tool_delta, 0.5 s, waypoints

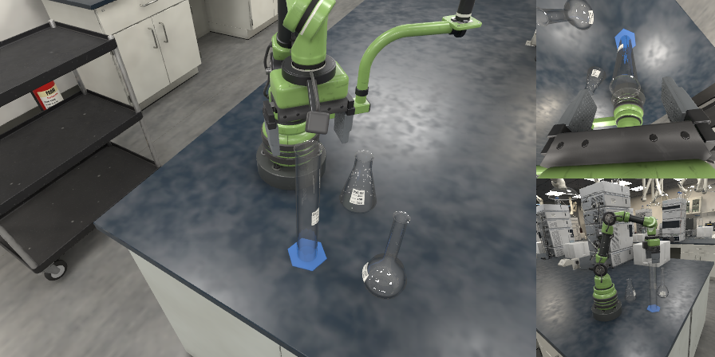R 38 337 438, 0 100 0, -98 0 -20, 94. Camera 1446, -5 69 72, 100 7 0

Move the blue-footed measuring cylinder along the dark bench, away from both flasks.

R499498545500500500500
